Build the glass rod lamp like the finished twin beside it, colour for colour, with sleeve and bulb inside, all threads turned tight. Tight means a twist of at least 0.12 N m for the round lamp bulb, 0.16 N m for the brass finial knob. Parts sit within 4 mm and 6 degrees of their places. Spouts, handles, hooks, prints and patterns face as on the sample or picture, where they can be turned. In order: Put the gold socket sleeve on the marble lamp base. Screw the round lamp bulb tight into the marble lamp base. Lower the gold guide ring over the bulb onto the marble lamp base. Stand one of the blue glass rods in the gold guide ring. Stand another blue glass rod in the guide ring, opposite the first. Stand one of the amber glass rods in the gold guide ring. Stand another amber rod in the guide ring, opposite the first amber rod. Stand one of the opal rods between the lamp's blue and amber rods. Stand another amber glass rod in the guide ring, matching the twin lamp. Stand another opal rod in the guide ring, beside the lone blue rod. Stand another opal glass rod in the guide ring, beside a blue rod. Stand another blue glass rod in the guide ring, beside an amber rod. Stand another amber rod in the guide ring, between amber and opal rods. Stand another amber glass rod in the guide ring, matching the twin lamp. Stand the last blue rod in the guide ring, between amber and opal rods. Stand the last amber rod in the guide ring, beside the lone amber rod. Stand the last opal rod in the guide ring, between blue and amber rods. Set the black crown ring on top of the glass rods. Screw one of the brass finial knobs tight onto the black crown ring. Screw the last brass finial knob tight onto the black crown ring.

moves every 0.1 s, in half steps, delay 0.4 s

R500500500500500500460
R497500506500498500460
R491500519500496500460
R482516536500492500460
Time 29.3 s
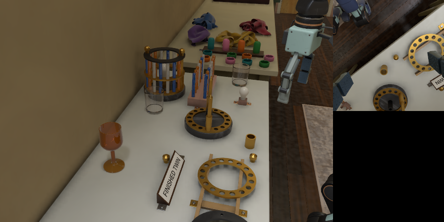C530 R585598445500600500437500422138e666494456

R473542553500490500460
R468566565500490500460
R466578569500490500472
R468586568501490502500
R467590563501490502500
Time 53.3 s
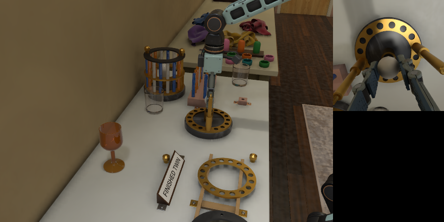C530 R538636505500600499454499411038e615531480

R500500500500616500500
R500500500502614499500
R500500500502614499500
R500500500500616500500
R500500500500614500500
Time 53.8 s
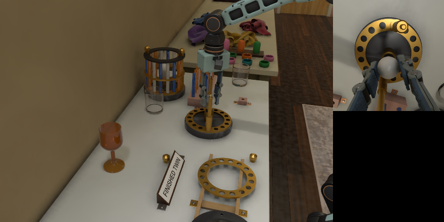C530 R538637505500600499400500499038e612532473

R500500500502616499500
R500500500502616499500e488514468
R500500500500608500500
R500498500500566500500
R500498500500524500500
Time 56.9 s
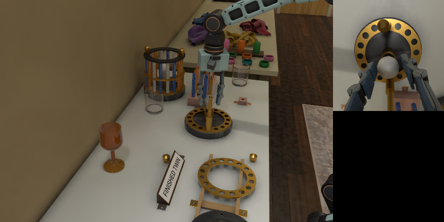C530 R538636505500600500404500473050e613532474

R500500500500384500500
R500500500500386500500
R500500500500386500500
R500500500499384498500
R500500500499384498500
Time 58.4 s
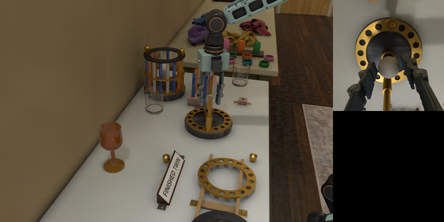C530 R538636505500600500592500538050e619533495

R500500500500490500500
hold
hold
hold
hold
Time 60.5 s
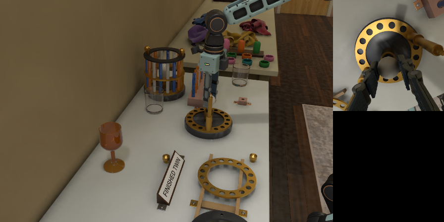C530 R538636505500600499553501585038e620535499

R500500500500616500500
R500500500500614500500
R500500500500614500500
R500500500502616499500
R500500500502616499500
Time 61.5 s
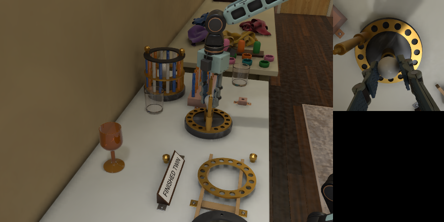C530 R538637505500600499547499412038e617531487

R500500500502614499500e489502465
R500500500500616500500
R500500500500614500500
R500500500500614500500
R500500500500616500500
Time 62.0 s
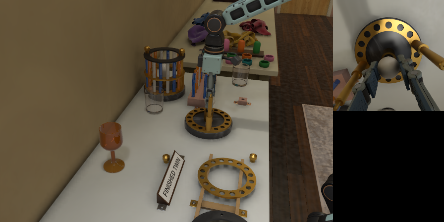C530 R538637505500600499453499411038e614531479

R500500500502614499500
R500500500502616499500
R500500500502616499500
R500500500500616500500
R500500500500614500500
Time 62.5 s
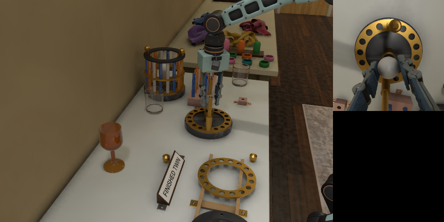C530 R538637505500600499400500499038e612533472

R500500500500614500500
R500500500502614499500
R500500500502590499500
R500500500500544500500
hold
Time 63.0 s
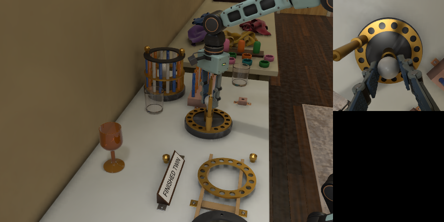C530 R538637505500600499453501588038e610535465

hold
R500500500500500500512
hold
hold
hold
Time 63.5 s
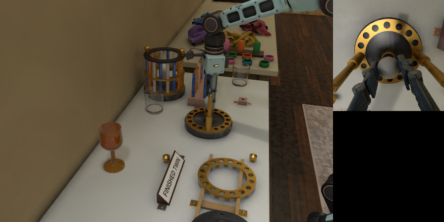C530 R538637505500600499492501600038e609537463

R500500500500490500500
R500500500500450500500e501498502
R501500502500410500500
R501500502500390500500
R500498500500384500500
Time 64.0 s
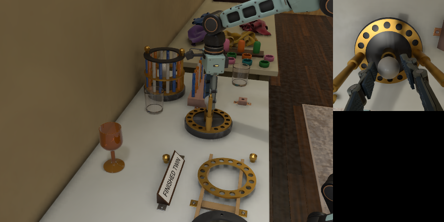C530 R538637505500600499490501599050e609537463

R500500500500384500500
R500500500500386500500
R500500500500386500500
R500500500500386500500
R500500500500386500500
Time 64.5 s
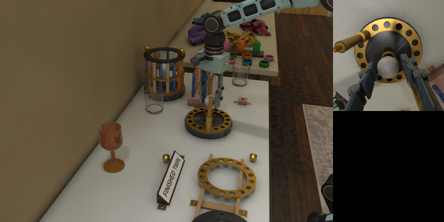C530 R538637505500600499407500536050e611534468

R500500500500384500500
R502500499499386498500
R502500499499386498500
R500500500500386500500
R500500500500384500500
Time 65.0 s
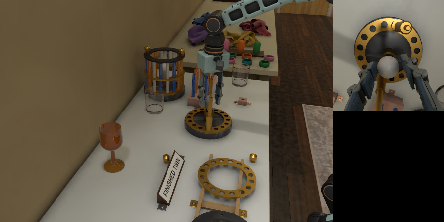C530 R538637505500600500424500435050e613532475

R500500500500384500500
R500500500500384500500
R500500500500384500500
R500500500499386498500
R500500500499386498500
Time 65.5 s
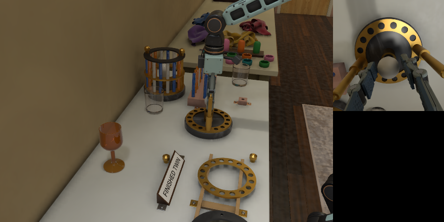C530 R538637505500600500522500402050e616531483

R500500500500384500500
R500500500500384500500
R500500500500384500500
R500502500500386500500e507506519
R500500500500384500500
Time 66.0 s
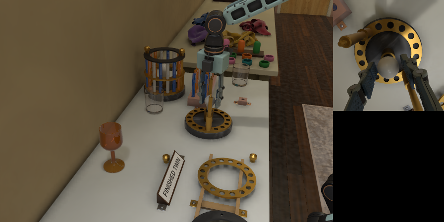C530 R538637505500600499593500463050e618532491

R499500498500384500500
R500500500499394498500
R500502500499434498500
hold
R500500500
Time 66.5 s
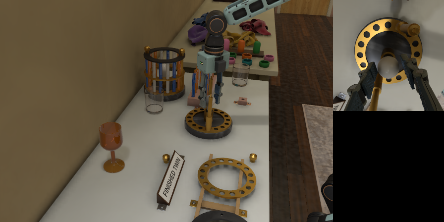C530 R538637505500600500568500573050e620534497

hold
R500500500500500500487
hold
hold
hold
R500500500500508500497
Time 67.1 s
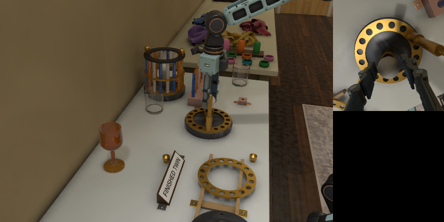C530 R538637505500600499553500585050e620536499

R500500500500548500500
R500500500500592500496
R500500500501614502509
R500502500501618502500
R500502500500618500500
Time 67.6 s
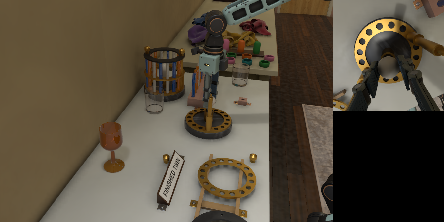C530 R538637505500600499565500576037e620535498

R500502500500618500500
R500502500500616500500
R500502500500618500500
R500502500500616500500
R500502500500616500500
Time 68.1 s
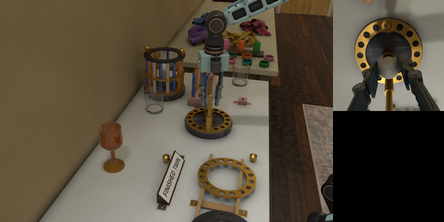C530 R538637505500600499599500489038e618533491

R500502500500616500500
R500504500502616499500
R500504500500616500500
R500504500500618500500
R500504500500618500500
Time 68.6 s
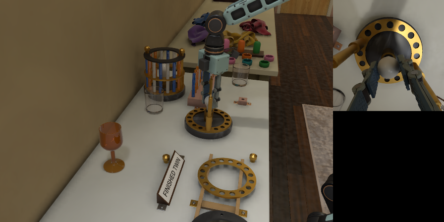C530 R538637505499600499534499406038e616531484

R500504500499618498500
R500504500499616498500
R500504500500616500500
R500504500500616500500
R500504500500608500500
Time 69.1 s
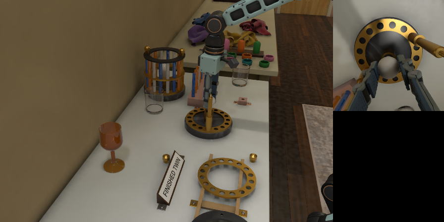C530 R538637505499600499432499427038e614532476

R500504500500568500500
hold
hold
hold
R500504500502532499500e494506485
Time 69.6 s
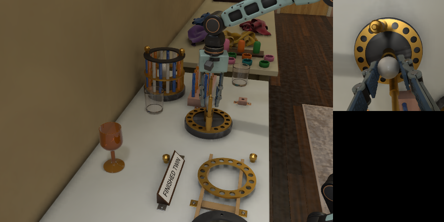C530 R538638505500600499402500521038e611533470

R500506500500566500500
R500506500500578500500
R500506500500576500500
R500506500502548499500
hold
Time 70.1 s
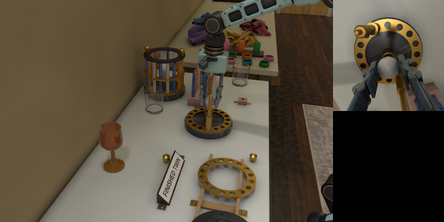C530 R538638505500600499412500548038e611534468

hold
hold
R500506500500534500500
R500506500500568500500
R500506500500578500500
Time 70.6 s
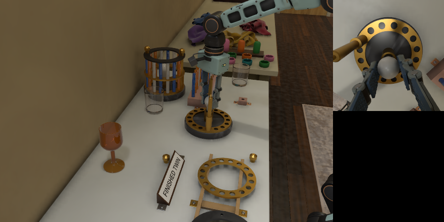C530 R538638505500600500435500576038e610535465

R500506500500574500500
R502506499500548500507
R502504499499520498500
hold
hold
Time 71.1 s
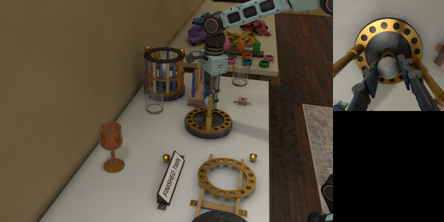C530 R538638505500600500482500598039e609537462

hold
hold
R502504499500500500511
hold
hold
hold
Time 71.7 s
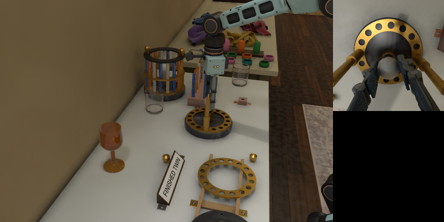C530 R538638505500600500490500600037e608537462

R500484500
R500456500
R503438498500496500500
R509438495500486500500
R519452484500474500500
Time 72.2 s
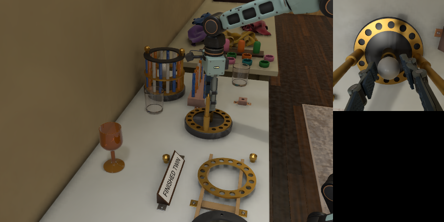C530 R538636505500600500490500600049e609537462

R533470474500462500500
R540486465500452500500
R541496462499448498500
R538500457499442498500e532464479
R537500455500438500500
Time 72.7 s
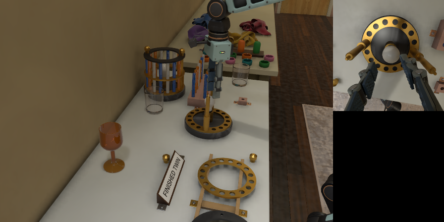C530 R542624501499600500472500596049e615526460

R533502453502436499500
R530506452501434497500
R525510448499432498500
R521510448499430498500
R515510447499430498500
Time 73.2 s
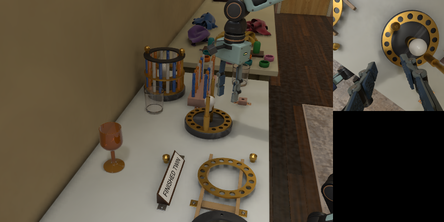C530 R553624489499600500422499562049e625516455

R508512447500430500500
R504514447500430500500
R501514446499428498500
R497516446499430498500
R490518448500432500500
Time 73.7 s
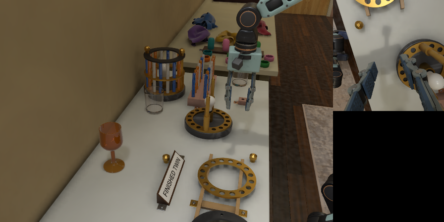C530 R558627474500600500400500500049e630511454

R486518448500434500500
R484520449500436500500
R481522451498440501500
R477522453498444501500
R476526456500448500500
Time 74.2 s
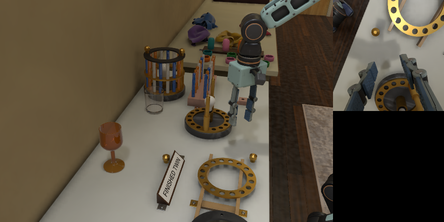C530 R556631460500600500420500440049e629512453

R478530458500452500500
R481536467500462500500
R490540483498478501500
R496534493498490501500
R499516498500496500500
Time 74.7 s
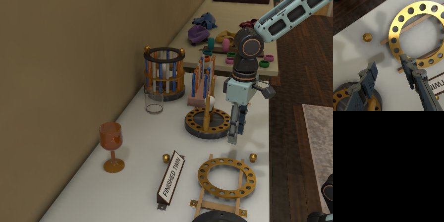C530 R550638447500600500459500409049e623518452

hold
hold
hold
R500522500500500500494
R500544500
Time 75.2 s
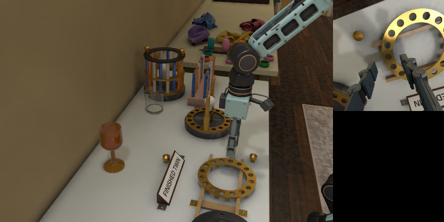C530 R549644446500600500466500406049e620522451

R498558501
R500558500
R500548500498500501500
R500532500
R501516502
hold
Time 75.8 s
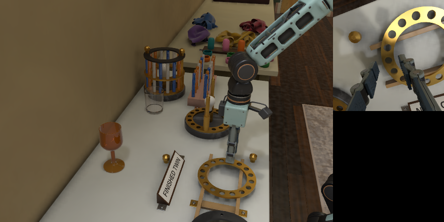C530 R549654446501600500466500406043e615527451

hold
hold
R500500500500500500460
R500500500500500500460
R500500500500500500460
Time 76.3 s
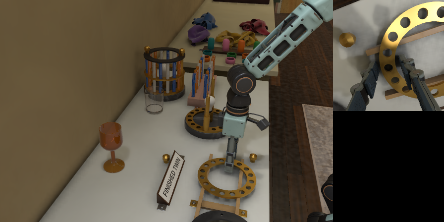C530 R549660446500600499466499406043e613530451

hold
hold
hold
hold
hold
R500488500
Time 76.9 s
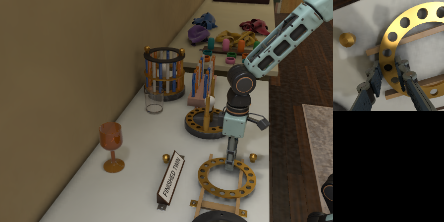C530 R549660446500600499466499406026e613530451

R500468500
R499444503
R500424507
R498408520
R495398540500498500500
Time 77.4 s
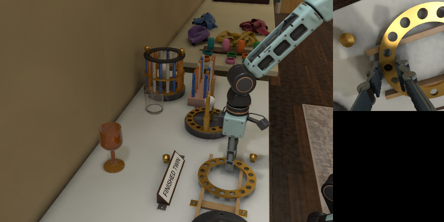C530 R549658446500600499466499406025e615528451

R494396561500496500500
R494406577499496498500
R492420590
R491430600500498500500
R491440607500496500500e507496535
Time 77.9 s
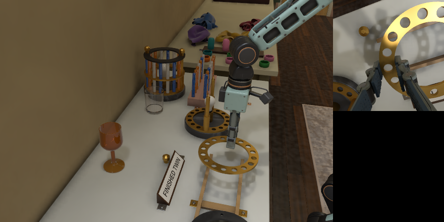C530 R548632455500600500468500405025e624516456

R491448612500496500500
R490458614
R491466619500498500500
R490478622500496500500
R488490623
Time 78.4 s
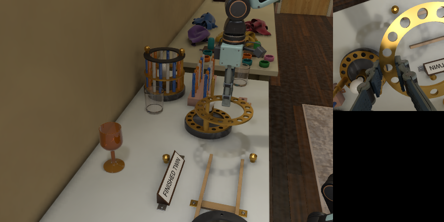C530 R546613482500600499471499404025e627514467

R490506610501498502500
R492524590501498502500
R495534559501498502500
R497538527
R499528505
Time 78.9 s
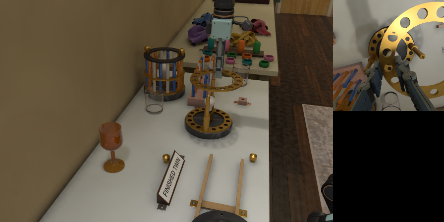C530 R543609515500600498474499403025e623522482

R502512499
hold
hold
hold
R499512498
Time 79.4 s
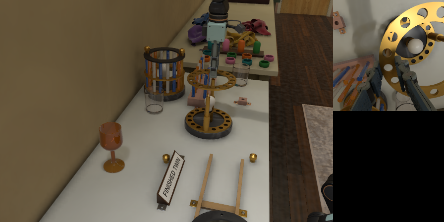C530 R542616523500600499475499403025e620527487

R499526498
R499530498
R499524498
R500520500
R500518500
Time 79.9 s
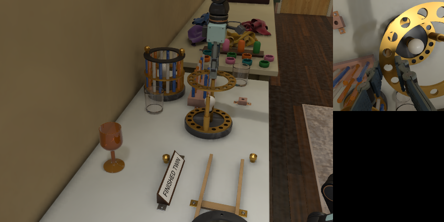C530 R542619522500600499475499403025e620527487

R500510500
hold
hold
R500518500
R500536500
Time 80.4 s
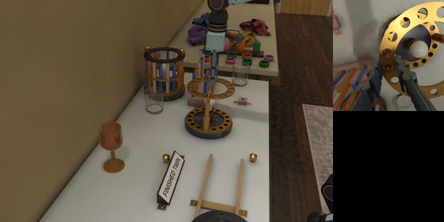C530 R542625522500600499475499403025e619529487

R500548500
R500548500
R500546500
R500542500
R500530500
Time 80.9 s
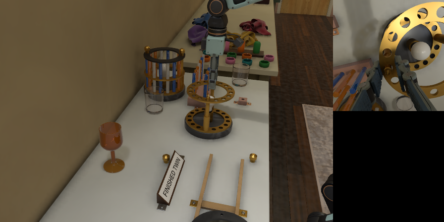C530 R542631522500600499475499403025e617531488

R501520502
R501510502
R500502500
hold
hold
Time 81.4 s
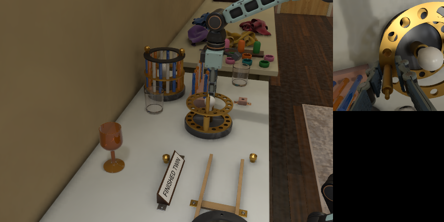C530 R542641522500600499475499403025e615535489

R500500500500498500514
hold
R500500500500500500500
hold
R500496500
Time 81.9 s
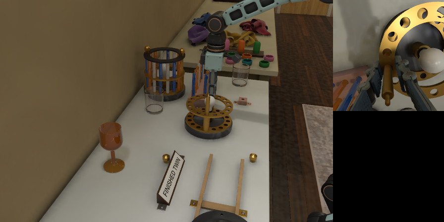C530 R542642522500600499475499403028e615535489

R500472500
R500446500
R500424500
R500414500
R500408500
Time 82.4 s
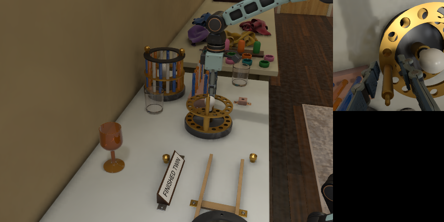C530 R542639522500600499475499403040e616534489

R500406500
R500408500
R500410500
R501424502
R501442502
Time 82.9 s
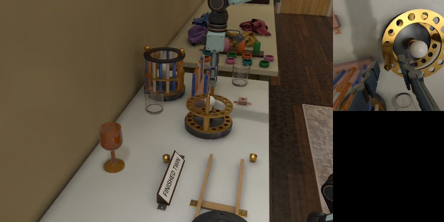C530 R542616522499600499475499403040e621526487

R500470500
hold
R500500500
R500500500
B501500501
